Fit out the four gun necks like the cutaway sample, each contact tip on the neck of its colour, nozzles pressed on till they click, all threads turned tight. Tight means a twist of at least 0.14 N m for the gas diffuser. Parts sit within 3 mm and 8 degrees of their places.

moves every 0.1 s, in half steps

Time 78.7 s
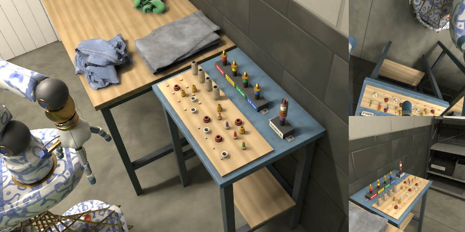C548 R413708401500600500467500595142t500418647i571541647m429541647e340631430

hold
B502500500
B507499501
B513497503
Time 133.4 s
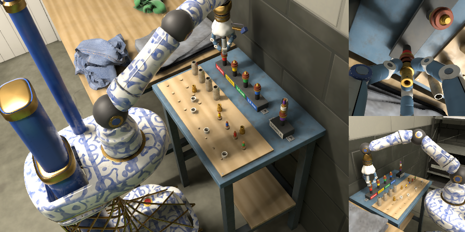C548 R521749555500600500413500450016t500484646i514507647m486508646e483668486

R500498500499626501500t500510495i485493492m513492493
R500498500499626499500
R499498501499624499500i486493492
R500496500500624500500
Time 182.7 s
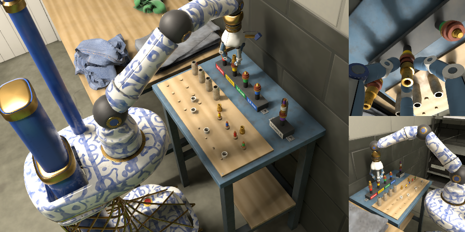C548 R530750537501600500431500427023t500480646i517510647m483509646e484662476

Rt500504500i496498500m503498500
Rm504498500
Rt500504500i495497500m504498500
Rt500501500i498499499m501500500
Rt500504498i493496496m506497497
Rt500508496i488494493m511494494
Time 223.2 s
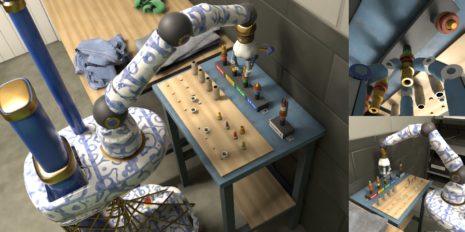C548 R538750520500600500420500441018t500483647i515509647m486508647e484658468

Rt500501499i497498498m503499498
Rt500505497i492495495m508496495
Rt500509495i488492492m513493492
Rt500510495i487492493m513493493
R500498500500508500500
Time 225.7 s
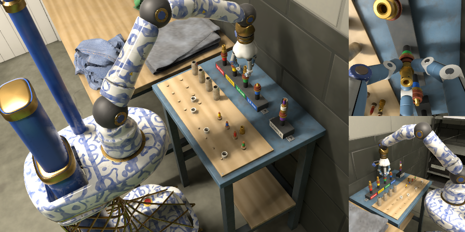C548 R538750519500600500591500458015t500485646i513508646m487507646e469657491

R499498499500624500500
R500498500499624499500
R500500500499624499500
R500500500500624500500
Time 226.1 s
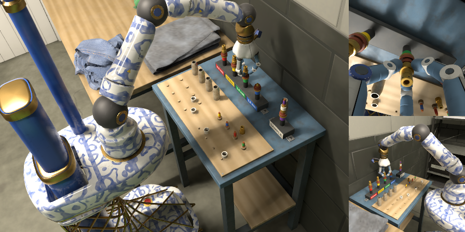C548 R538750519500600500535500406015t500484646i513508646m487507646e466659496

R500498500501626499500
R500498500500626497500e481516532
R500498500499624499500
R500498500500624500500
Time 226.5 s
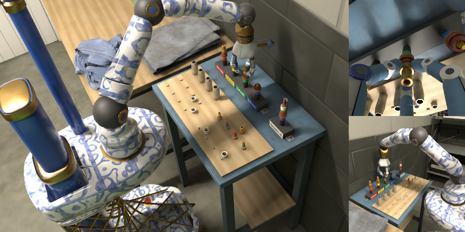C548 R538750519500600500439500420015t500485646i513508646m487507646e463662502

R501500499500626500500
R500500500500618500500
R500498500499574499500
R500498500499528499500i488495494m512490493
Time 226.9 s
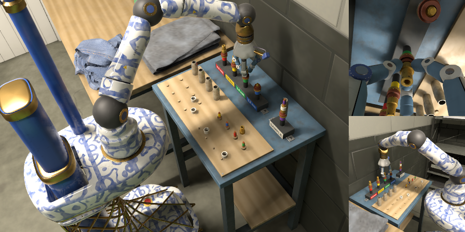C548 R538750519500600500403500475015t500485646i513508646m487507646e461665507

R501498499500504500500
hold
Rt500507497i491496495m509493494
Rt500502499i497498499m503498498
R500498500500498500500t500499500i501500500m500501500
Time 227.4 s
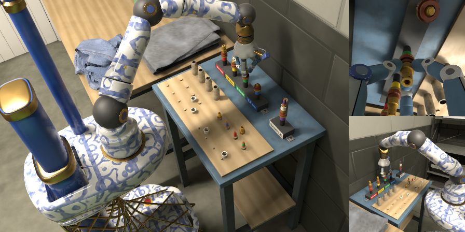C548 R538750519500600500403500475016t500484646i514509646m486508646e461665507

R500498500500486500500t500499500m499501500
R500500500500468500500t500498500i502501500m499500500
R499500499500430500500
R499500499500396500500
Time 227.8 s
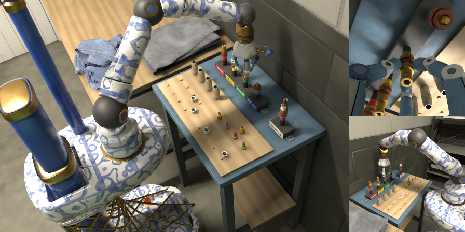C548 R538750519500600500418500443020t500482646i515509646m484508647e462664505

R500500500500380500500
R500500500499376501500m499501500
R500498500500374500500e512488478
R500500500500374500500
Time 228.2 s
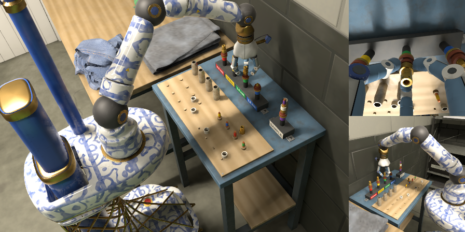C548 R538750519500600500493500400021t500482646i516510646m483509647e464661500

R500500500500376500500t500499500i501500500
R501500499500376500500m500501500
R500498497501376501500
R500498500500374503500
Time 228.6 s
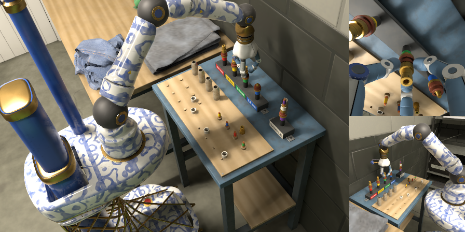C548 R538750519500600500573500432022t500481646i517510646m483510647e467658494

R500500500500374500500
R500500500500376500500t500499501
R499498499500376500500
R500500500500376500500
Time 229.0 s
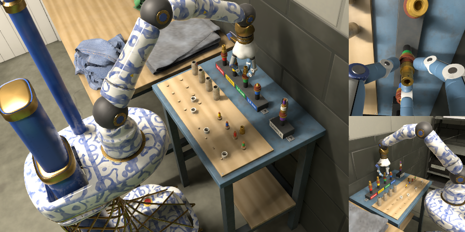C548 R538750519501600500599500515023t500480647i517510646m483510647e470656488

R500500500501376501500
R500500500500376503500
R500500500500376500500
R500500500500376500500
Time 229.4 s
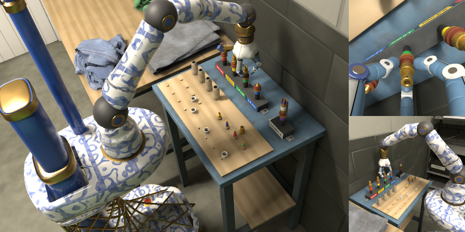C548 R538750519500600500550500587023t500480647i517510646m483510647e474656483

R500498500500376500500e512498481
R500500500500376500500
R500500500501374501500
R500500500501374501500
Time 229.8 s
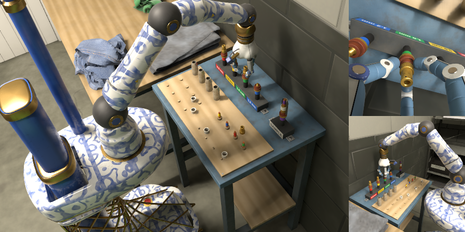C548 R538750519500600500463500593023t500480647i517510646m483510647e477656478

R500498500500376500500
R500498500501376499500
R500500500501374499500
R500500500500374500500
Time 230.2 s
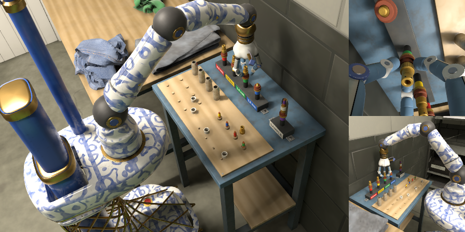C548 R538750519500600500404500529023t500480647i517510646m483510647e480656473

R499500501500376500500
R499500499501384501500
R500500497501426501500
R500498500500470500500
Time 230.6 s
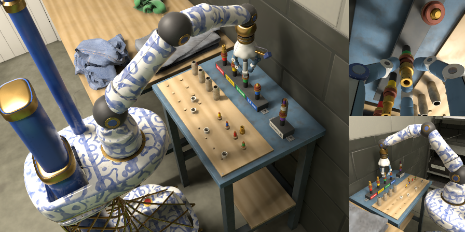C548 R538750519500600500407500464023t500480647i517510646m483510647e483658468

hold
R500500500
hold
hold
Rt500506500i496498500m504498500
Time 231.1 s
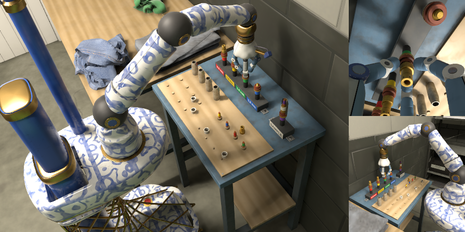C548 R538750519500600499407500463023t500480647i517510646m483510647e483658468

hold
Rt500506500i496498500m504497500
Rt500502499i499499500m501499499
Rt500505497i495497497m506497497
Rt500508496i491494495m510494495
Rt500510495i489493494m512493494
hold
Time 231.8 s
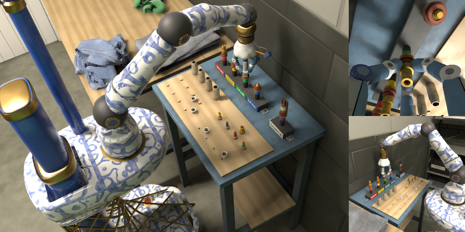C548 R538750519500600499407500463016t500484647i514508646m486508646e483658469

R500498500500502500500
R500498500500506500500
R500500500500534500500
R500500500500578500500
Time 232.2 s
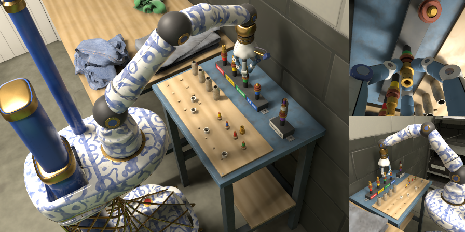C548 R538750519500600500402500480015t500485646i514507646m487509646e483658469

R500500500500612500500
R500498500500622500500
R500498500500624500500i489496494m509492494
R500500500497624500500
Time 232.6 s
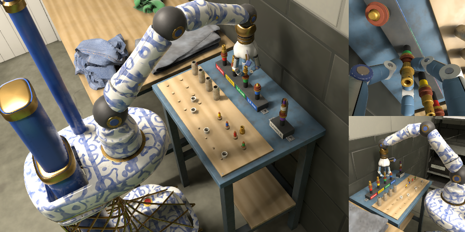C548 R538750519500600500421500562015t500485646i514507646m488509646e480656473

R500500500497626500500e480496533
R500500500500626500500
R500498500500626500500
R501498499500624500500
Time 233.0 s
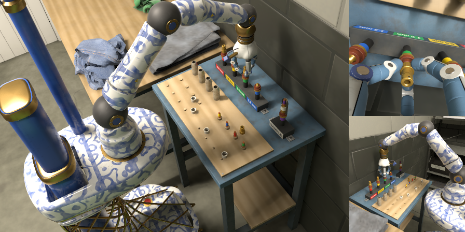C548 R538750519500600500500500600015t500485646i514507646m487509646e476656479

R500500500499624501500i488497495m508491495
R500498500500624500500
R500500500499626499500
R500498500499626499500
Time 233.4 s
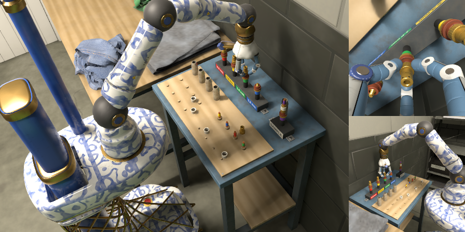C548 R538750519500600500578500562015t500485646i513508646m487508646e473656484

R501500499500626500500
R501500499500624500500
R501498499500624500500
R501500499500624500500
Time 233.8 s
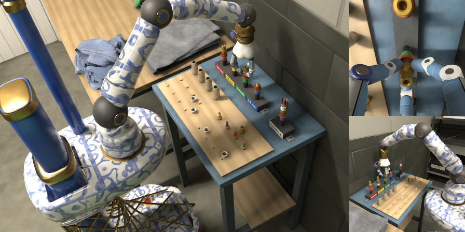C548 R538750519500600500598500478015t500484647i513508646m486507646e470657489

R501500499500626500500
R500498500499626499500
R500498500499624499500i490495495m510494495e480512533
R500500500500624500500
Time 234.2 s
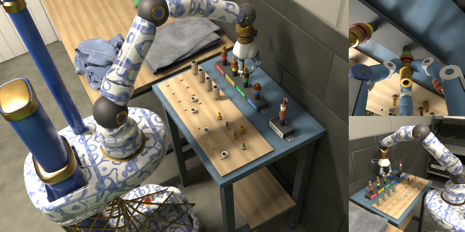C548 R538751519500600500543500410015t500484647i513508646m486507646e467659495

R500500500501624499500
R501498499499624499500
R500498500499598499500
R500500500500550500500
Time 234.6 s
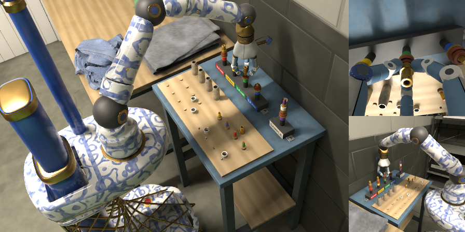C548 R538751519500600500469500405015t500485646i513508646m486508647e464661501

hold
R501498499500502500500
hold
hold
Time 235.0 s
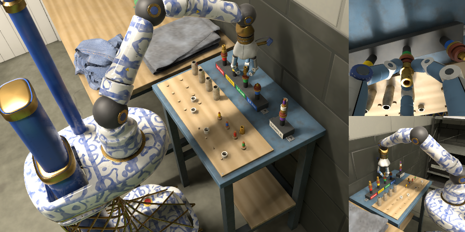C548 R538751519500600500467500406015t500485646i513508646m486508647e464661501

Rt500515493i483490489m518488488
R500500500500502500500t500524486i473484479m528482477
R500498500500516500500t500526484i470482476m531481474
R500498500500530500500
R500498500500536500500
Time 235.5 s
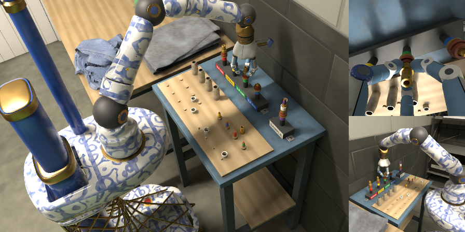C548 R538751519500600500460500408013t500486646i512507645m487508646e464662501

R500498500500536500500
R500498500499530499500
R500498500499526499500
R500498500500522500500
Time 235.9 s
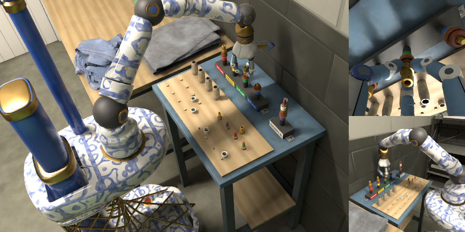C548 R538751520500600500438500422013t500486646i513506645m488509646e463663503

R500498500500520500500
R500498500500516500500i468485475m528479475
R501498499500516500500
R501498499500514500500
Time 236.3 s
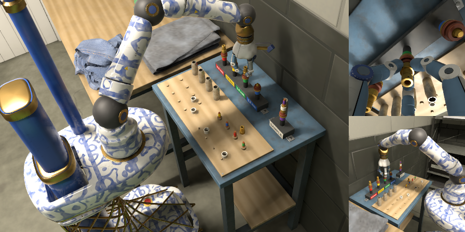C548 R538751520500600500428500430013t500486646i513506645m489509645e463663504

R500498500500514500500
R500498500500512500500
R500498500500512500500m527478475
R500498500500510500500
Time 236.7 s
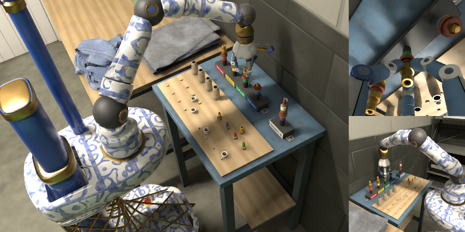C548 R538751520500600500423500437013t500486646i513506645m489509645e462664504

R501498499500510500500i468486475
R501498499500510500500
R500498500500510500500
R500498500500510500500
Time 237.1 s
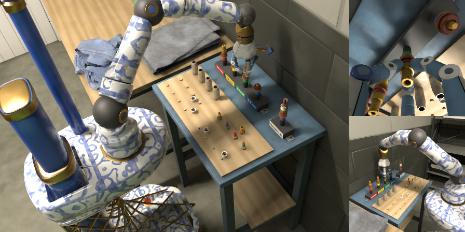C548 R538751520500600500418500442013t500486646i514506645m489509645e462664505

R500498500500508500500i467487475m527477475
R501496499500508500500
R501498499500508500500
R500498500500510500500
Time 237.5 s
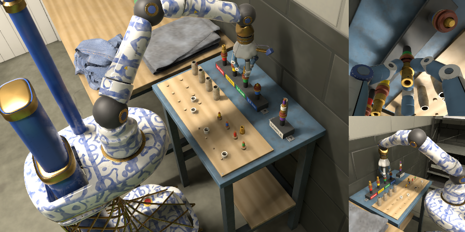C548 R538751520500600500416500447013t500486646i513506645m488509645e462664505

R500496500500510500500m526476475
R500498500500508500500
R500498500500508500500
R500498500500508500500
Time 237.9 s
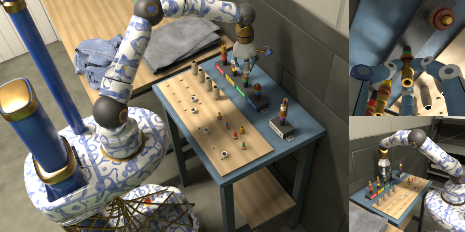C548 R538751520500600500413500451013t500486646i513506645m488508645e462664505

R500498500500508500500t501525484i467488475
R500498500500508500500
R500498500500506500500
R500496500500506500500
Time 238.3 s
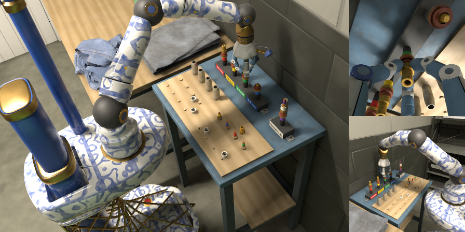C548 R538751520500600500410500455013t500486646i513506645m488509645e462665505

R500496500500508500500
R500498500500508500500t501525484i466489475m526475475
R500498500500508500500
R500498500500508500500
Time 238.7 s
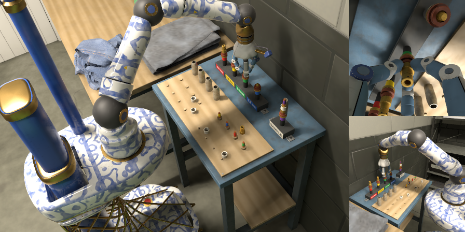C548 R538751520500600500409500460013t500486646i513507645m488508645e462665506

R500498500500508500500
R499498499500508500500
R499498499500508500500
R500496500500506500500
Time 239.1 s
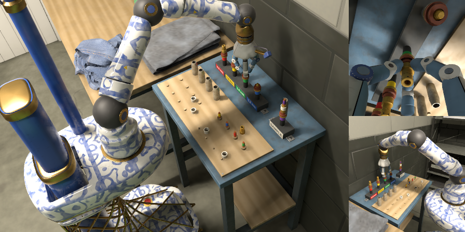C548 R538751520500600500407500464013t500486646i513506645m488509645e462665506

R500496500500508500500t501525485i465490475m525474476
R500498500500508500500
R500498500500508500500
R500498500500508500500
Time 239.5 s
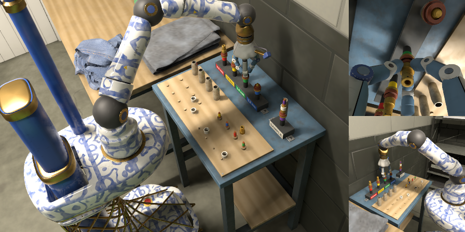C548 R538751520500600500405500467013t500486646i513506645m488509646e462665506

R500498500500508500500
R499498499500508500500
R500498500500508500500t501525485i465491475m525473475
hold
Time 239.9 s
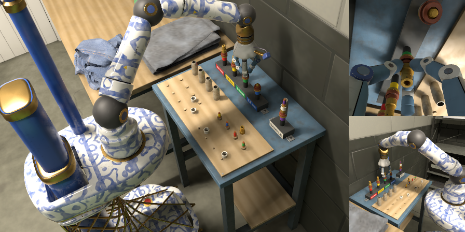C548 R538751519500600500404500472013t500486646i512506645m487509646e461665506

R499498501
hold
Rt501525484i467492476m526472473
Rt501519489i475490483m524479480
Rt500507497i490498496m508492496
Rt500499500i500501500m500500501
Rt500499500i500501500m499500500
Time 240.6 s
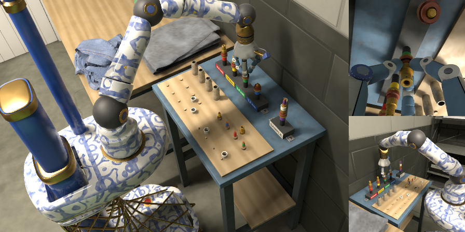C548 R538751519500600500404500473017t500484647i514506646m486511647e461665506

Rt500499499i501501499m498500499
Rt500498499i500501499m498500499
Rt500496499i502503499m495501499
Rt500495500i503504500m496501500
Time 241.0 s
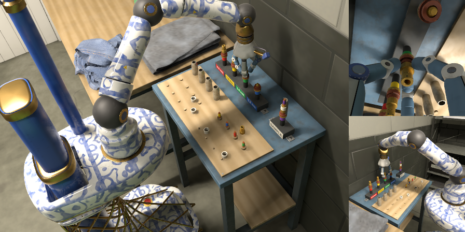C548 R538751520500600500404500473022t500481646i516508645m483511646e461665507

Ri504505501
Rt500498501i503503501
hold
R500498500500498500500
R500500500500488500500
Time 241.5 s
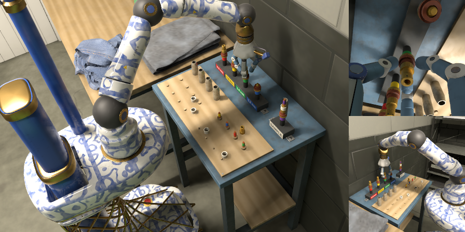C548 R538751520500600500404500473029t500478647i519511646m481511646e461665507

R500500500500446500500
R501500499500404500500e508486483
R501498499500380500500
R501498499500376500500
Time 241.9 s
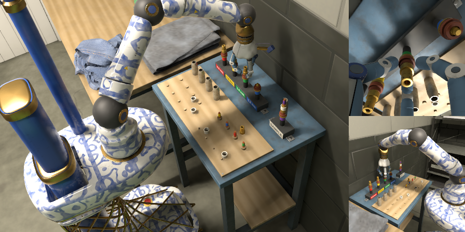C548 R538751519500600500426500432029t500478647i519511646m481511646e463663503

R499500499500376500500
R500500500500384500500
R500500500500424500500
R501498499500470500500
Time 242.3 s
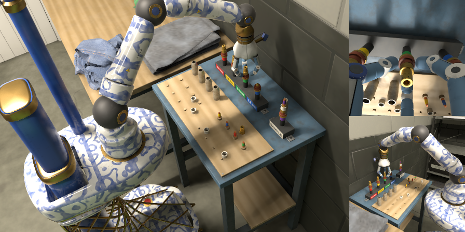C548 R538751519501600500505500400029t500478647i519511646m481511646e465660498

hold
hold
Rt500503500i498499500m501499500
Rt500505500i496498500m503498500
Rt500505500
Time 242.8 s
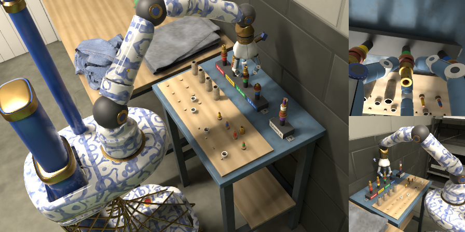C548 R538751519500600500507500400025t500480647i518511646m482511646e465660498

Rt500505500i496498500m503498500
Rt500505500i496497500m503498500
Rt500500499m503498500
Rt500499499i496497500m503498500
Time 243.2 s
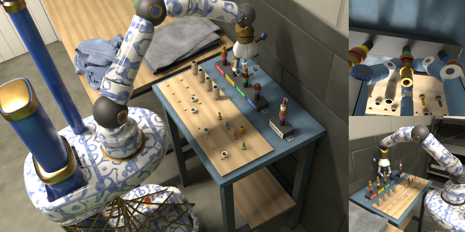C548 R538751519500600500507500400018t500483647i514508647m485509647e465660498

R500500500t500504499i498499499m501499499
Rt500508498i495497497m505497497
Rt500511496i491495495m509495495
Rt500511495i490494494m510494494
R499498499500506500500
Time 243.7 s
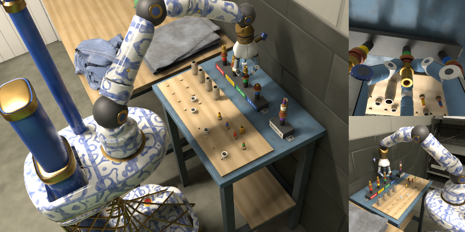C548 R538751520500600500507500400015t500485647i513508646m486508646e465660498

R497498500500512500500t500509496
hold
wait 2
Rt500516492i481489488m516489490
R500498500500502500500t500524485i471484478m526483480
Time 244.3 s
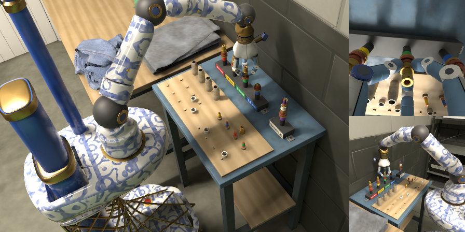C548 R538751520500600500502500400015t500485647i513508646m487509645e465660498

R500498500500508500500t500527483i469482474m529481477
R499498499500514500500
R499498499500516500500
R499498499500514500500i468483475
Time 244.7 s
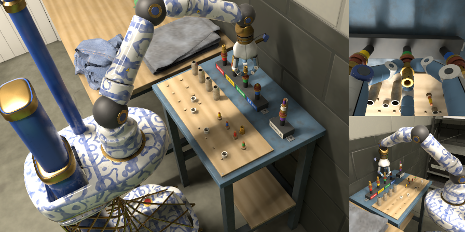C548 R538751520500600500494500400013t500486646i513506646m488509645e465660499

R499496499500514500500
R499496499500514500500
R500498500500512500500i467485475m526479478
R500498500500512500500
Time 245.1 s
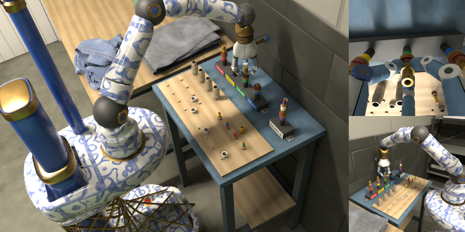C548 R538751520500600500485500401013t500486646i514505646m489510645e464660500

R500496500500510500500
R499498499500510500500
R499498499500510500500i466487474m524478478
R500496500500510500500
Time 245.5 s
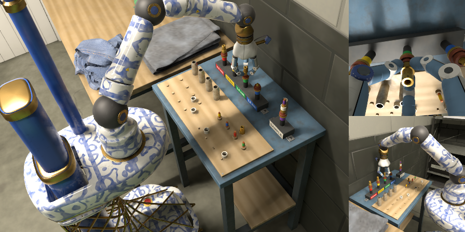C548 R538751520500600500478500402013t500486646i515505646m490510645e464660500

R501496499500508500500
R500498500500508500500t501526484i465488474m523476478
R499498499500510500500
R499496499500510500500
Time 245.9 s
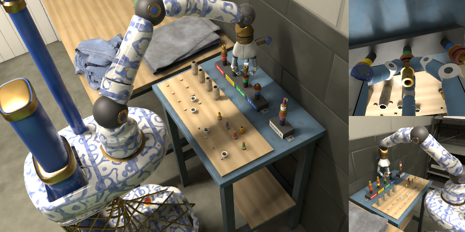C548 R538751520500600500472500404013t500486646i515505646m490510645e464661500

R499496499500508500500t501526484i464489474m523475478
R499498499499508501500
R497498500499508501500t501526484i465491475m523473477
R497498500500508500500
